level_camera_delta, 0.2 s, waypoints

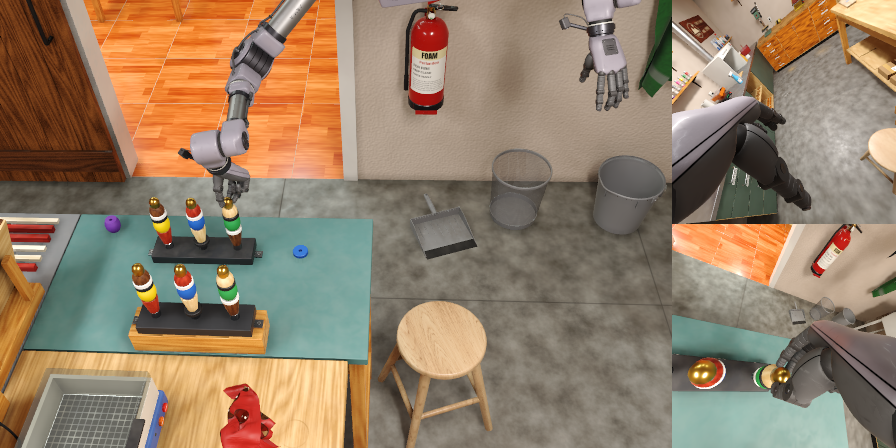R -347 1260 1264, -16 95 -27, 47 32 82, 22, tips 15 29 124, 22 65 126, 5 66 125, -11 40 65, -27 37 59. L 594 1048 1390, 0 100 0, -19 0 98, 96, tips 15 12 123, 26 -105 124, 5 -106 125, -16 -106 122, -40 -102 103. Base. Camera 1482, -3 73 68, 100 5 0

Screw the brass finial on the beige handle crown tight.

R501500500500527500485t502514496i499492497m500491497r500500497l500500498 L500500500 B500500500
